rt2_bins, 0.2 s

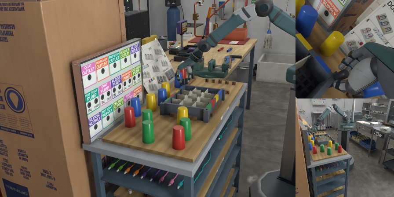R 416 -576 109, 0 0 -100, 50 -87 0, 25, tips 15 27 125, 24 67 125, 6 67 125. Base. Camera 1746 520 689, -63 -68 -37, -72 70 -5

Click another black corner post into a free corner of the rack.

0 119 123 150 128 128 125 177 128 126 128 128 131 128 128 130 128 128 128 128
